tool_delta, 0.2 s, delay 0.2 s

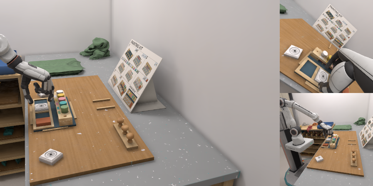R -437 544 1142, 3 100 -4, 93 -1 37, 37, tips 22 26 177, 22 108 178, 9 61 100, -14 59 88, -31 57 78. Base. Camera 1416, 2 40 92, 100 -4 0

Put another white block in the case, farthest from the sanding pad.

R583513477500503482506t500495500i500503500m500501505r500499504l501499506 B500500500
